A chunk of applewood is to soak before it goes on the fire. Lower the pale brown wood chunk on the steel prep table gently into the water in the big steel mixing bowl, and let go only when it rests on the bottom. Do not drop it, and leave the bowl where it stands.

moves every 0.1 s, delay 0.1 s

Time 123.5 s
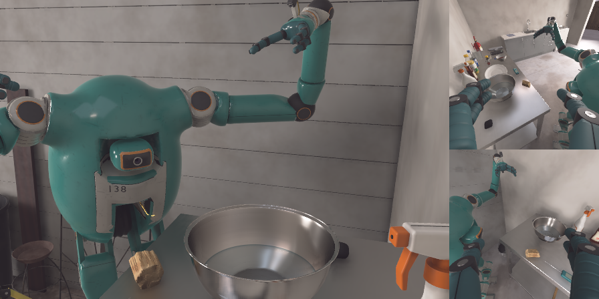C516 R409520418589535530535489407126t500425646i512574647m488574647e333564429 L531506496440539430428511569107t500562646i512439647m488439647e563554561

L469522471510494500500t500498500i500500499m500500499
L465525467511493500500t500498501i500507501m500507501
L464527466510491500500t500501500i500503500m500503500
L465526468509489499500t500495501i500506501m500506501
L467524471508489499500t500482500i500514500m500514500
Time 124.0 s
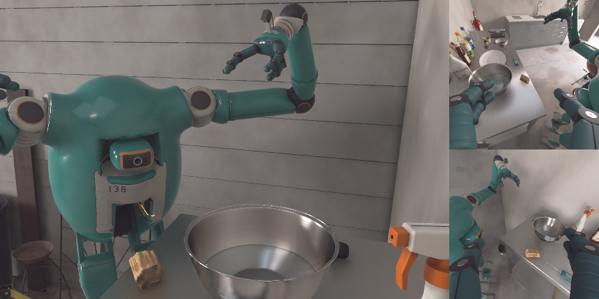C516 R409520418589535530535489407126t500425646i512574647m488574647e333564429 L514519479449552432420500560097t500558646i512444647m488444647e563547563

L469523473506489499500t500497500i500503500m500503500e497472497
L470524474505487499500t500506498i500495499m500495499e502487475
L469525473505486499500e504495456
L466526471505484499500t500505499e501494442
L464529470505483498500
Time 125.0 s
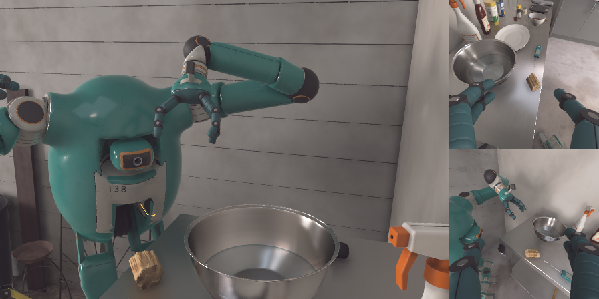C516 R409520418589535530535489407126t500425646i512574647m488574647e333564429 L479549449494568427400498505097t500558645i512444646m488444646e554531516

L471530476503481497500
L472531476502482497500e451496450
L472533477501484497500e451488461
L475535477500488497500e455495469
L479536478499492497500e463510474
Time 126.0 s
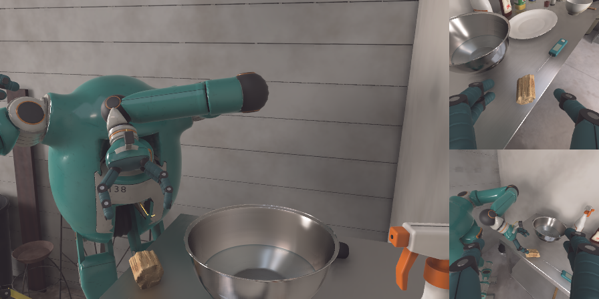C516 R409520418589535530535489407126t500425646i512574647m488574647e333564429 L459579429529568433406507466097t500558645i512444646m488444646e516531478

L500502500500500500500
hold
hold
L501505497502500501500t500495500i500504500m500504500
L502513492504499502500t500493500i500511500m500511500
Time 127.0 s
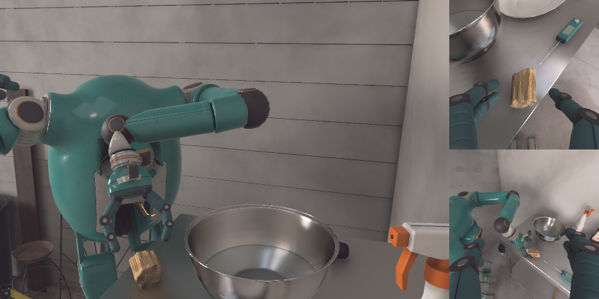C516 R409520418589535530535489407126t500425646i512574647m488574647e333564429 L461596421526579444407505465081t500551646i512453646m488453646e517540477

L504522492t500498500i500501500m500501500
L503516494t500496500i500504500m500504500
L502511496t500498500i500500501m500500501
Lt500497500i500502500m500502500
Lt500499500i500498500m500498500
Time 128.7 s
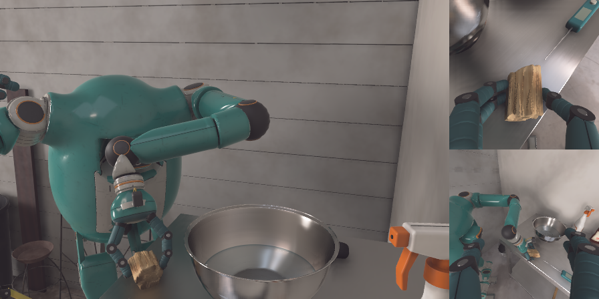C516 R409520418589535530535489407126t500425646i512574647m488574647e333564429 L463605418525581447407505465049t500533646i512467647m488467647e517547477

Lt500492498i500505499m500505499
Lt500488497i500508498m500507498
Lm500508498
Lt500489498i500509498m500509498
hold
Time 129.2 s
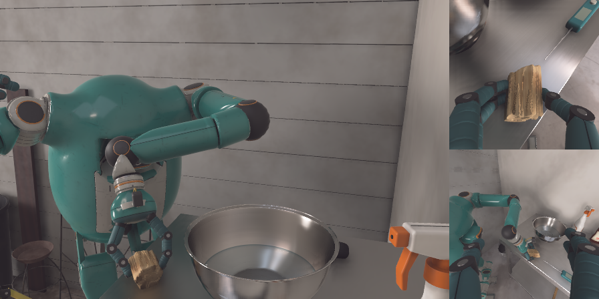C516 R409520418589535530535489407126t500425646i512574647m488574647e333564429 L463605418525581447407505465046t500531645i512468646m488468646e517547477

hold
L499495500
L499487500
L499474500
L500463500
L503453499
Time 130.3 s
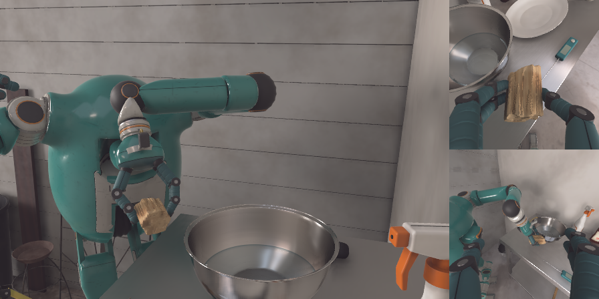C516 R409520418589535530535489407126t500425646i512574647m488574647e333564429 L470574415524581446406505466046t500531645i512468646m488468646e522530481

L547485484
L550493483
L552500483
L551506484500501500500
L547510485
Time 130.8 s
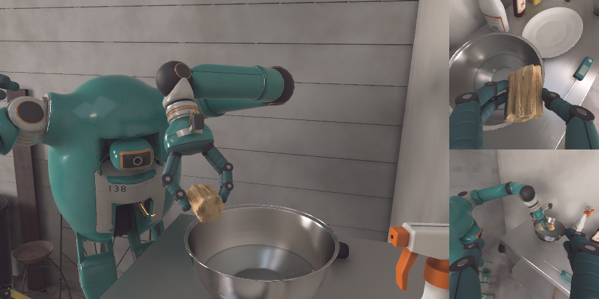C516 R409520418589535530535489407126t500425646i512574647m488574647e333564429 L495566407524581446406505466046t500531645i512468646m488468646e534529490

L542511487
L531510490
L520509493
L511506496
L507505498
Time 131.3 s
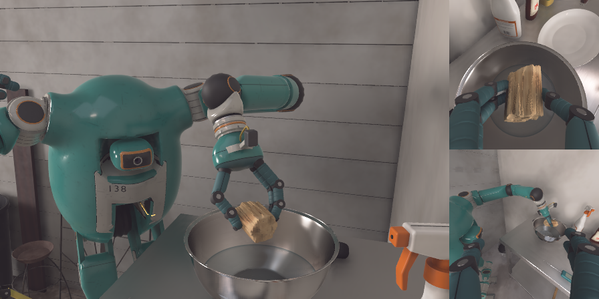C516 R409520418589535530535489407126t500425646i512574647m488574647e333564429 L515572400524581446406505467046t500531645i512468646m488468646e540534495

hold
hold
hold
hold
L500509500
L500519500
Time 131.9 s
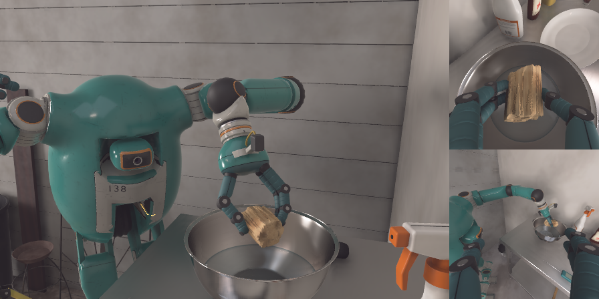C516 R409520418589535530535489407126t500425646i512574647m488574647e333564429 L516573400524581446406505466046t500531645i512468646m488468646e540535495

L500528500
L500531500
L500531500
L500527500
L500524500
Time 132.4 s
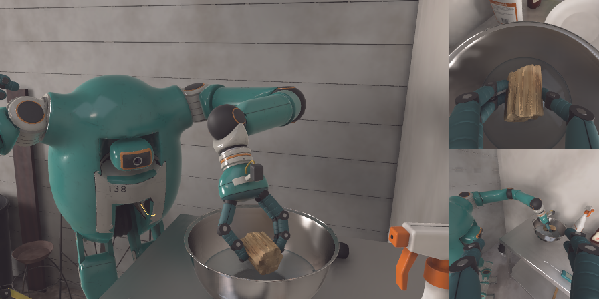C516 R409520418589535530535489407126t500425646i512574647m488574647e333564429 L517587400524581446406505466046t500531645i512468646m488468646e541542495

L500521500
L500518500
L500515500
L500514500
L500513500
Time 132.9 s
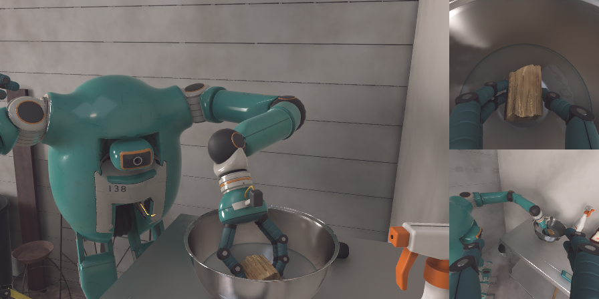C516 R409520418589535530535489407126t500425646i512574647m488574647e333564429 L517598399524581446406505466046t500531645i512468646m488468646e542547495

L500511500
L500509501
L500508501
L500507500
L500507499
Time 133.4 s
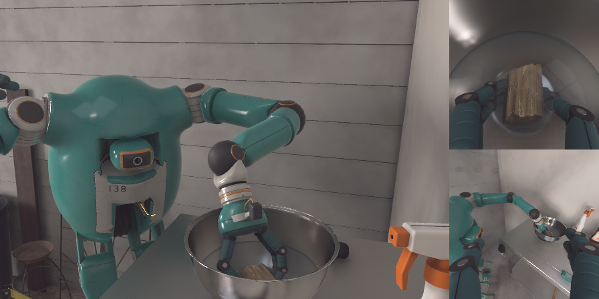C516 R409520418589535530535489407126t500425646i512574647m488574647e333564429 L517603400524581446406505466045t500531645i512468646m488469646e542550495

L500505500
L500504500
hold
hold
hold
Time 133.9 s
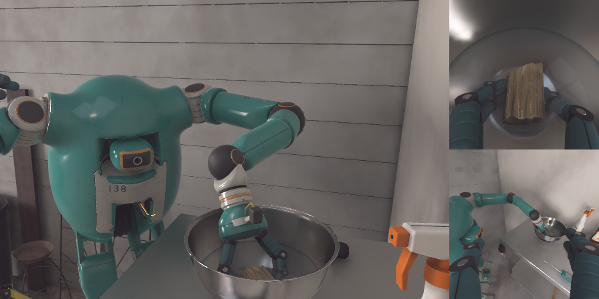C516 R409520418589535530535489407126t500425646i512574647m488574647e333564429 L517605399524581446406506466044t500530645i512469646m488470646e542551495

Lt500491498i500507499m500506499
Lt500501500i500499501m500498501
Lt500511501i500490501m500489501
Lt500515500i500487500m500486500
Lt500513500i500489500m500484500
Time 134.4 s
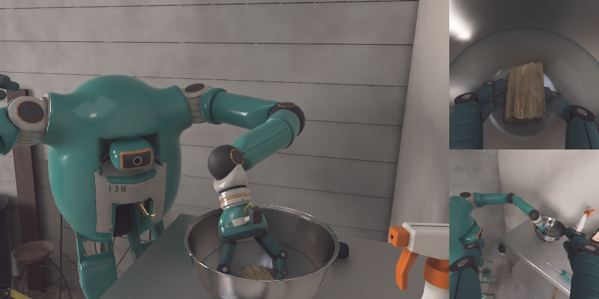C516 R409520418589535530535489407126t500425646i512574647m488574647e333564429 L517605399524581446406506466049t500534645i512466647m488469646e541551494

Lt500507500m500486500
Lt500502500m500490500
Lm500493500
L500497500t500508500i500492500m500487500
L500490500t500517500i500483500m500478498
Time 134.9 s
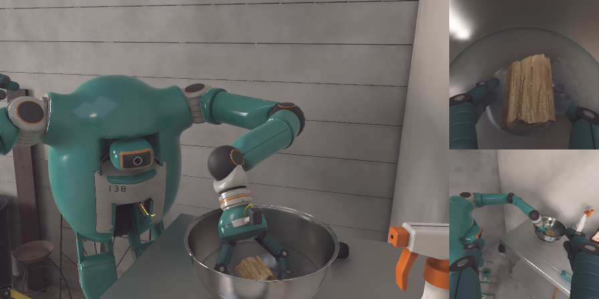C516 R409520418589535530535489407126t500425646i512574647m488574647e333564429 L517605399524581446406506466075t500546646i512456647m488452646e541551494

L500479500t500524499i500481500m500479499e501486501
L500469501t500522500i500482501m500484500e501480501
L499460502499500500500i500489500m500493501
L498453503498500500500t500505500i500491499m500499501
L498448505496500499500
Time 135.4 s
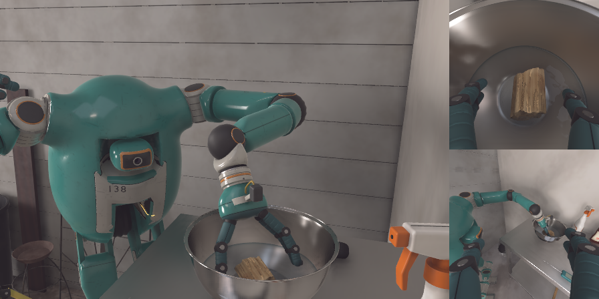C516 R409520418589535530535489407126t500425646i512574647m488574647e333564429 L516592400524580446406505466126t500574646i512431647m488425646e542544495

L498447508493501497500
L496449513491501496500
L494450517491500497500
L493457519492500497500
L493465520493500497500
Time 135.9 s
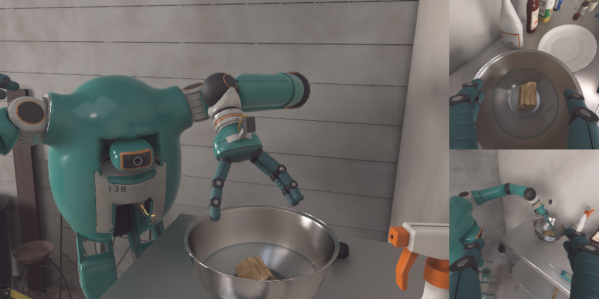C516 R409520418589535530535489407126t500425646i512574647m488574647e333564429 L514564406527572435406505467126t500575646i512426646m488426646e545532501

L494476518494500498500
L495485512496500499500
L497492507
hold
hold
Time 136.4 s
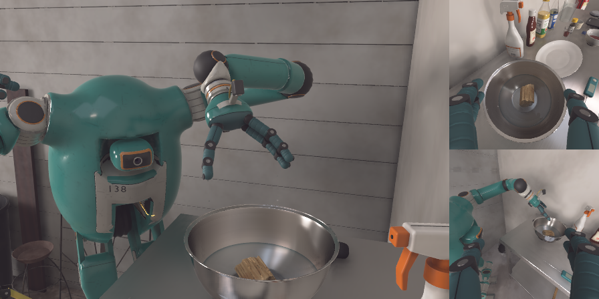C516 R409520418589535530535489407126t500425646i512574647m488574647e333564429 L512552414529564429406505466126t500575646i512426646m488426646e547526507

hold
hold
hold
hold
hold
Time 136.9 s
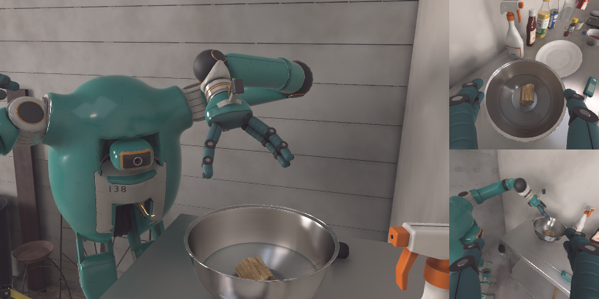C516 R409520418589535530535489407126t500425646i512574647m488574647e333564429 L512552414529564429406505466126t500575646i512426646m488426646e547526507

hold
hold
hold
hold
hold
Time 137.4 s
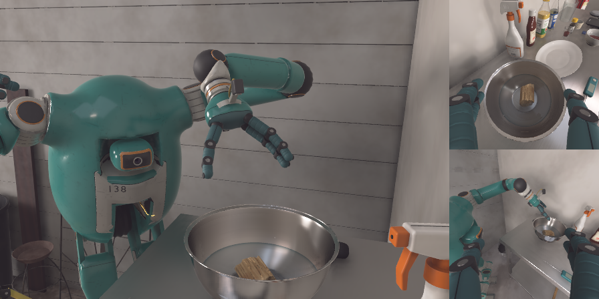C516 R409520418589535530535489407126t500425646i512574647m488574647e333564429 L512552414529564429406505466126t500575646i512426646m488426646e547526507

hold
hold
hold
hold
hold
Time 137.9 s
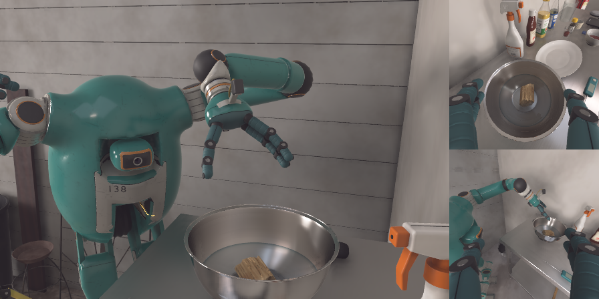C516 R409520418589535530535489407126t500425646i512574647m488574647e333564429 L512552414529564429406505466126t500575646i512426646m488426646e547526507

hold
hold
hold
hold
hold
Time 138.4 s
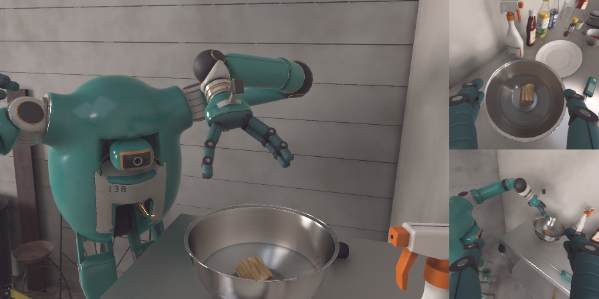C516 R409520418589535530535489407126t500425646i512574647m488574647e333564429 L512552414529564429406505466126t500575646i512426646m488426646e547526507

done
